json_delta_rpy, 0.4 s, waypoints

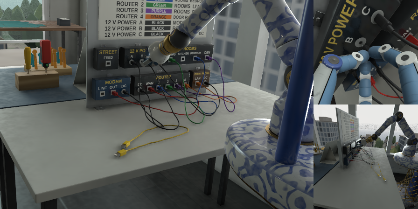R 711 184 1008, 85 12 -52, -51 -10 -86, 3, tips 0 -3 144, 12 6 145, -11 5 145. Base. Camera -618 801 1315, 84 -43 -32, -43 -90 7

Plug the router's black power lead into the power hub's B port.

{"arm": {"position": {"x": 6.4, "y": 1.2, "z": -0.4}, "grip": 0.04, "thumb": {"thumb_x": 0.0, "thumb_y": 8.1, "thumb_z": -4.3}, "index": {"index_x": -25.0, "index_y": -9.0, "index_z": -16.0}, "middle": {"middle_x": 25.9, "middle_y": -8.0, "middle_z": -18.0}}, "base": {"forward": -0.1, "left": 0.0, "turn_left": 0.0}}
